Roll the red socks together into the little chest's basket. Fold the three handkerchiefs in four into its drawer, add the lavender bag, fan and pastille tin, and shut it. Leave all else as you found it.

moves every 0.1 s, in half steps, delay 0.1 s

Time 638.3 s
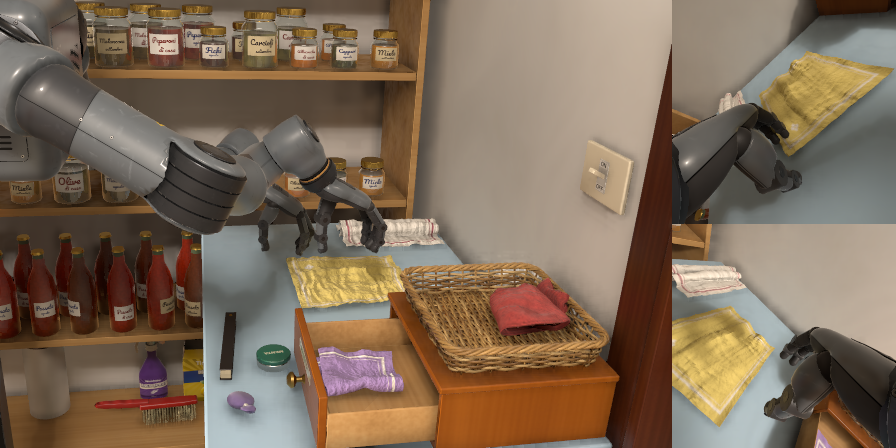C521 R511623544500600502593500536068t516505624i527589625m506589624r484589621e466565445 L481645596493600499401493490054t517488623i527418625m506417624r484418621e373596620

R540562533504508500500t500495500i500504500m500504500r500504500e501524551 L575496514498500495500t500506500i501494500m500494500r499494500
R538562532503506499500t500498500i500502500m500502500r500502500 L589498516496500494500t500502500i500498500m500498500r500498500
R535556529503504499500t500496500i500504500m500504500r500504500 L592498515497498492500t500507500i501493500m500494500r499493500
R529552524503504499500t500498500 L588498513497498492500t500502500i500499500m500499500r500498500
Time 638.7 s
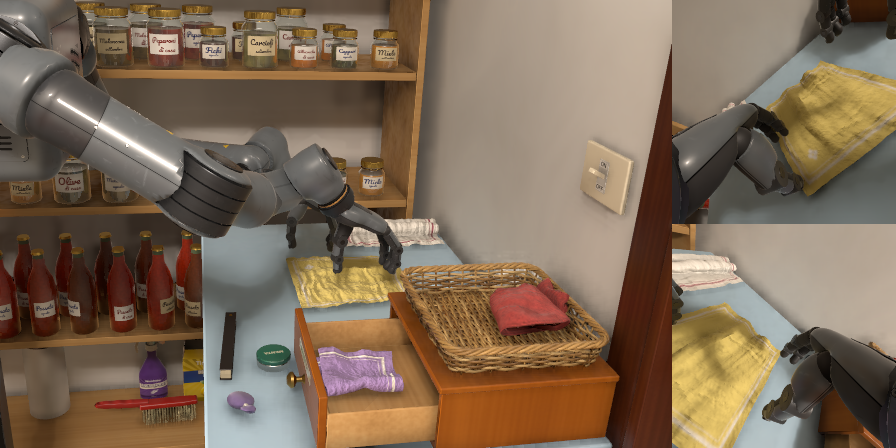C521 R519636552499600504595500531076t517500624i528593625m506593624r483593621e466570456 L498644599497600496401497489063t517493623i527413625m506413625r484413621e385597619

R521546516t500497500i500503500m500503500r500503500 L572498510497500492500t500507500i501494500m500494500r499494500
R513540510503502499500r500502500 L553500508t500502500i500499500m500498500r500499500
R509536509 L535508505t500505500i501495500m500494500r500495500
R508534506 L519518502t500502500i500498500m500498500r500498499
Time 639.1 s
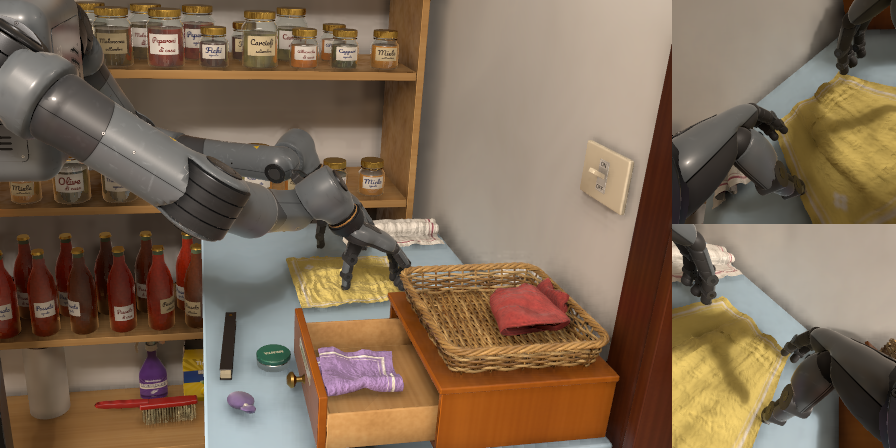C521 R523646555499600505596499529082t517497624i528596625m506596624r483596621e464575464 L513644601501600494401500489073t517498623i528409625m506408625r483408622e398596616

R506532505 L511528500t500504500i500496500m500496500r500496499
R505528504 L509534500m500498500
R503520503 L507532499i500498500m500498500
R502514501e500498509 L504524500t500501500i500499500r500499500
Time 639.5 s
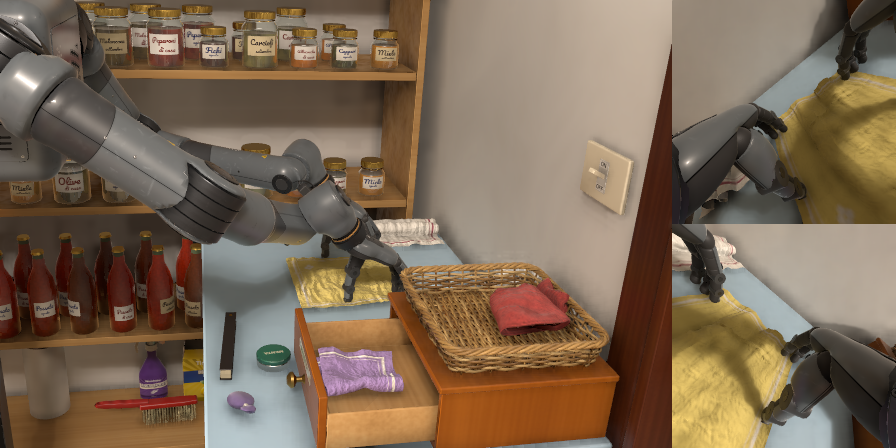C521 R525653556499600506596499529082t517497624i528596625m506596624r483596621e462578468 L515651601501600495401501489081t517502623i528405625m506404625r483404621e401597614

Lm500499500
hold
L499504502500498500500
R503504499500502500500 Lm500499500
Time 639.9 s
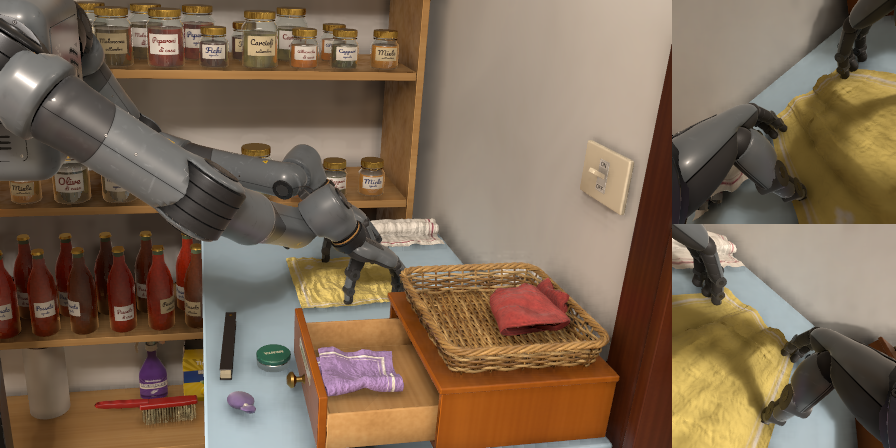C521 R525653556499600506596499529083t517497624i528596625m506596624r483596621e462577469 L516652601502600495401501489083t517503623i528404625m506404624r483404621e402597613

R502504496500506500500m500501500 L500504504500496500500
R501502494500506500500 L499504506499494502500
R501502494500506500500 L499504506499494502500
R503504493500508500500 L499504506499496502500
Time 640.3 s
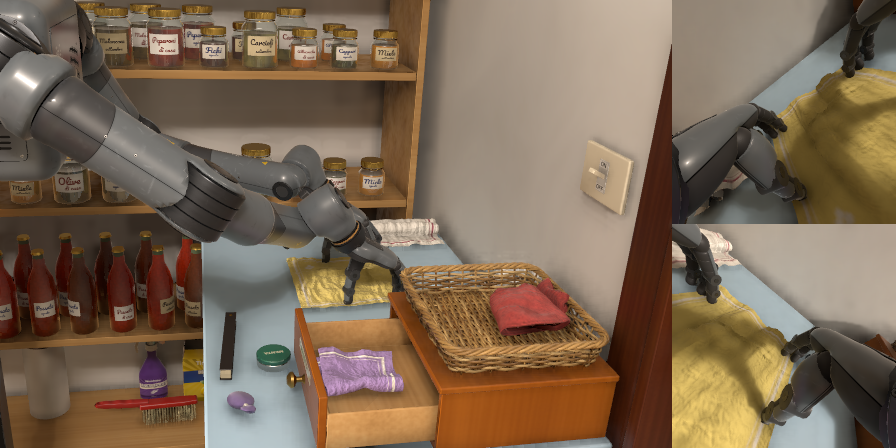C521 R525653556500600506596499526083t517497624i528596625m506597624r483596621e462578469 L516652602502600495401502486083t517503623i528404625m506403624r483404621e401598612

R502504495500508500500 L498504505499496502500
R502504495 L498504505499496502500
R502504496498502499500m500499501 L498504504
Lm500500501
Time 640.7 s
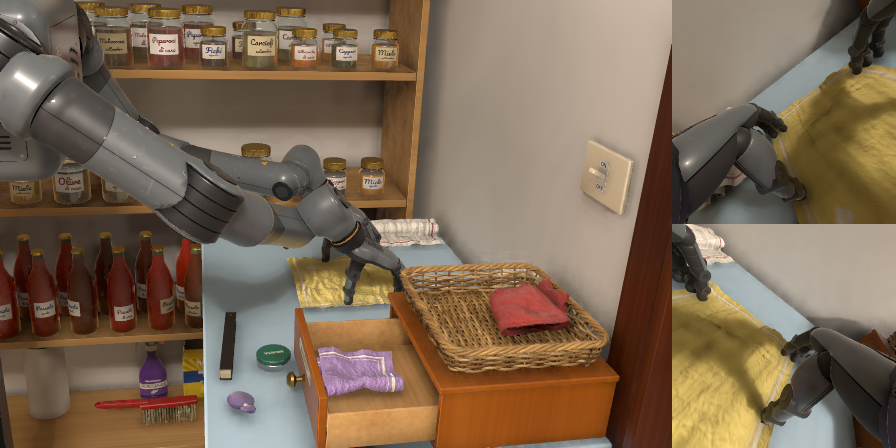C521 R525653555500600506597499522084t517497623i528596625m506597624r483596621e462578469 L516652603503600494401502484083t517503623i528404625m506403624r483404621e401598612

hold
Lm500501501
R501502498t499502500i500498500m500498500r500498500 L499502502501498503500t500498500i500502500m500503500r500502500
R499492497t500504501m500499500r500495500 L497494501t500495501i500501500m500501500r500505500
R497482497t500510501i500495501m500498500 L496482498t500491501i500503500m500502500
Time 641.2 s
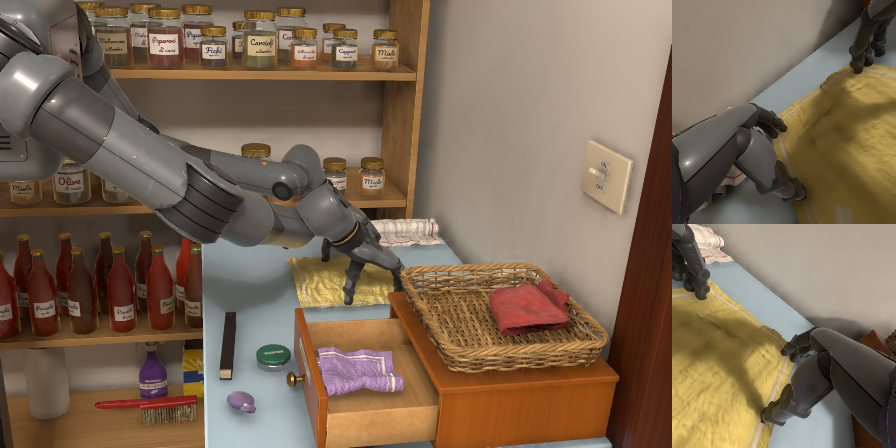C521 R525653555500600505598498522083t517497623i528596625m506597625r483596621e462578469 L515652603503600495401502483083t517503623i528404625m506403625r483404621e401598612

R494478499t500515501i499493501m500497500r500496500 L494476499t500488501i500506501m500503500r500504500
R486480498t500509501i500495501 L486480498t500494500i500503500m500502500
R465486495501498503500t500498499i500498499m500496499r500498500 L466488493497502501500t500503499i500501500r500502500
R444490493502496505500t500497499m500495500r500496500 L446494489496504505500t500501499i500501499m500505500r500504500
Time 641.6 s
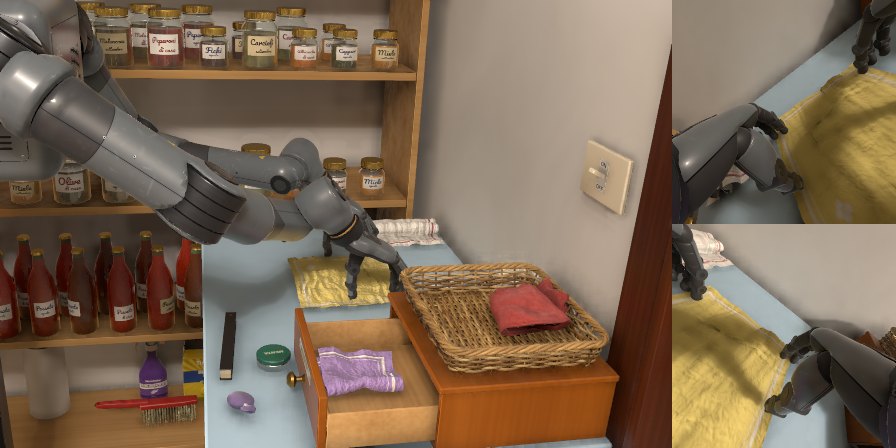C521 R524649554500600505598499522065t517510625i527589626m506594625r483591621e462577467 L514649603502600495402501483068t517492624i528409625m506406625r483409621e400598613

R423494490501496507500i500500499m500495500e495504458 L426496485497506507500i500503500e442498522
R414494488500494509500t500499500m500499500r500495500e493502457 L416496482497506507500t500496500i500504500m500505500r500505500e432494525
R415496489500494509500t500505500i500496500m500498500e491506461 L416498482495506506500i500505500m500505500
R427498492500494509500t500504500i499495500m500495500r500496500 L426500485495506506500t500495500m500505500r500505500
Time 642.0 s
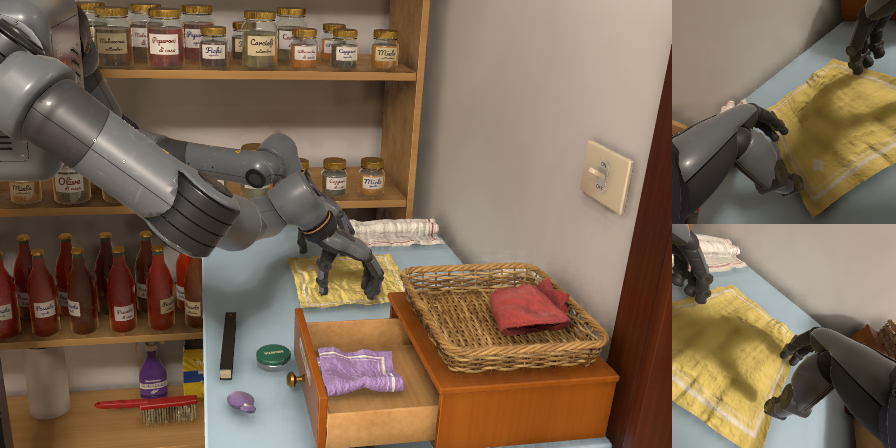C521 R509648552495600506597503525066t517506624i527589625m506589625r484587621e461578458 L499647600498600493401497486065t517493624i527412625m506411625r484413621e387598617

R449504492t500503500i499495500m500495500r500497500 L448502488498504505500i500504500m500505500
R471506496t500503500i499495500m500495500r500495500 L473504492498502504500t500496500i500505500m500505500r500504500
R487516499t500503500i500496500m500495500 L488514497t500497500m500505500
R494522499i500495500m500495500r500496500 L494522499i500501500m500501500r500504500
